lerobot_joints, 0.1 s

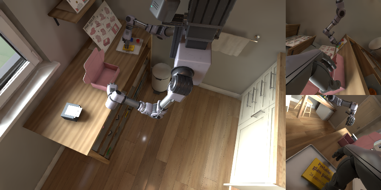R joints 30 34 70 69 -98 -96, 525 -435 75, 17 1 -98, 3 100 1, 87, tips 15 -5 125, 25 98 126, 5 97 125, -11 40 67, -27 38 60. L joints 13 6 107 62 -88 -73, 509 120 122, 33 -34 -88, -5 93 -38, 35, tips 15 -21 125, 23 -71 125, 5 -72 125, -13 -72 121, -33 -73 110. Torso joints 659. Base. Camera 144 721 1286, 10 -46 -88, -98 -18 -2
{"right_j1.pos": 29.5, "right_j2.pos": 34.1, "right_j3.pos": 69.5, "right_j4.pos": 69.2, "right_j5.pos": -97.7, "right_j6.pos": -96.3, "right_grip.pos": 91, "right_thumb_x.pos": 15.2, "right_thumb_y.pos": -4.7, "right_thumb_z.pos": 124.8, "right_index_x.pos": 25.1, "right_index_y.pos": 97.6, "right_index_z.pos": 125.6, "right_middle_x.pos": 5.0, "right_middle_y.pos": 97.4, "right_middle_z.pos": 125.4, "right_ring_x.pos": -11.3, "right_ring_y.pos": 40.1, "right_ring_z.pos": 66.6, "right_little_x.pos": -27.0, "right_little_y.pos": 37.6, "right_little_z.pos": 60.0, "left_j1.pos": 12.8, "left_j2.pos": 5.8, "left_j3.pos": 107.4, "left_j4.pos": 61.5, "left_j5.pos": -88.0, "left_j6.pos": -72.9, "left_grip.pos": 37, "left_thumb_x.pos": 14.9, "left_thumb_y.pos": -21.2, "left_thumb_z.pos": 124.6, "left_index_x.pos": 22.7, "left_index_y.pos": -71.3, "left_index_z.pos": 125.5, "left_middle_x.pos": 5.0, "left_middle_y.pos": -71.7, "left_middle_z.pos": 125.4, "left_ring_x.pos": -13.0, "left_ring_y.pos": -72.3, "left_ring_z.pos": 121.4, "left_little_x.pos": -33.4, "left_little_y.pos": -72.6, "left_little_z.pos": 109.5, "t1.pos": 658.8, "forward.pos": 0.0, "left.pos": 0.0, "turn_left.pos": 0.0}

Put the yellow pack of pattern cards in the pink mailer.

{"right_j1.pos": 30.4, "right_j2.pos": 33.4, "right_j3.pos": 67.0, "right_j4.pos": 67.5, "right_j5.pos": -97.2, "right_j6.pos": -98.3, "right_grip.pos": 91, "right_thumb_x.pos": 15.3, "right_thumb_y.pos": -4.8, "right_thumb_z.pos": 124.7, "right_index_x.pos": 25.1, "right_index_y.pos": 97.9, "right_index_z.pos": 125.6, "right_middle_x.pos": 5.0, "right_middle_y.pos": 97.5, "right_middle_z.pos": 125.5, "right_ring_x.pos": -11.3, "right_ring_y.pos": 39.7, "right_ring_z.pos": 66.3, "right_little_x.pos": -27.0, "right_little_y.pos": 37.6, "right_little_z.pos": 60.3, "left_j1.pos": 12.9, "left_j2.pos": 5.8, "left_j3.pos": 107.4, "left_j4.pos": 61.6, "left_j5.pos": -88.0, "left_j6.pos": -72.9, "left_grip.pos": 37, "left_thumb_x.pos": 14.9, "left_thumb_y.pos": -21.0, "left_thumb_z.pos": 124.2, "left_index_x.pos": 22.2, "left_index_y.pos": -71.2, "left_index_z.pos": 125.4, "left_middle_x.pos": 5.0, "left_middle_y.pos": -71.5, "left_middle_z.pos": 125.5, "left_ring_x.pos": -12.5, "left_ring_y.pos": -71.5, "left_ring_z.pos": 121.3, "left_little_x.pos": -33.4, "left_little_y.pos": -72.5, "left_little_z.pos": 109.6, "t1.pos": 658.8, "forward.pos": 0.3, "left.pos": 0.1, "turn_left.pos": 0.0}
